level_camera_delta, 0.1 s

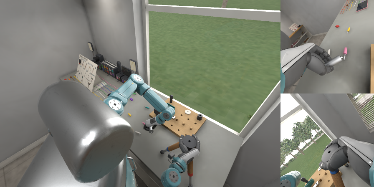R 208 630 369, 9 9 99, 100 2 -9, 35, tips 16 21 123, 24 75 124, 6 68 124. L 24 801 552, -1 99 14, 100 0 9, 18, tips 15 -30 124, 24 -62 125, 7 -63 125. Base. Camera 863, -4 65 76, 100 6 0

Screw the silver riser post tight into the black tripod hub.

R500500500500500500485t500518497i499489499m500490496 L500498500500500500485t503474490i498514495m499513494 B500500500
